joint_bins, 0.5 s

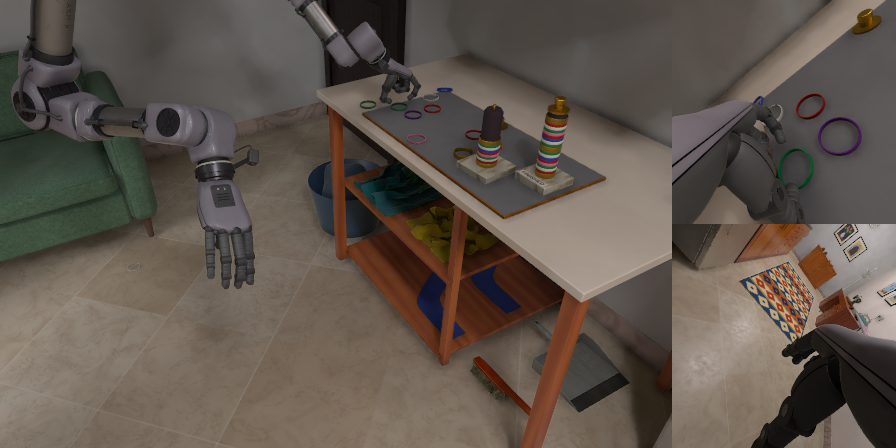R joints -28 12 126 158 72 -147, 299 -289 766, -8 -23 -97, 89 -46 3, 96, tips 15 -12 123, 26 105 124, 5 106 125, -16 106 122, -40 102 103. L joints -46 40 92 -17 -41 104, 176 570 693, 0 0 -100, -49 -87 0, 32, tips 15 -14 110, 24 -78 111, 5 -43 74, -11 -40 66, -27 -38 59. Torso joints 468. Base. Camera 855 -779 1363, -45 66 -59, 84 54 -4

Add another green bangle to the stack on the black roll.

128 128 128 128 128 128 255 128 128 128 128 128 128 128 128 128 128 128 128 128 128 128 136 120 117 124 135 123 84 128 128 128 128 128 128 128 128 128 128 128 128 128 128 128 128 128 128 128
